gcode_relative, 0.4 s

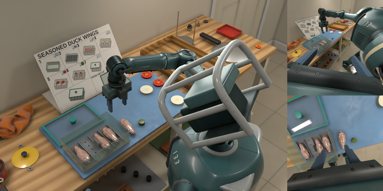R 470 -241 1029, 5 -2 -100, -47 -88 0, 59. L 236 238 1191, 19 -90 -39, -97 -10 -24, 110. Base. Camera -9 576 1921, 30 -68 -66, -91 -41 0

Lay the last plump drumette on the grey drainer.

T1 G91 G1 X0.3 Y-35.0 Z-56.1 A1.2 B2.4 C-1.5 S58.7
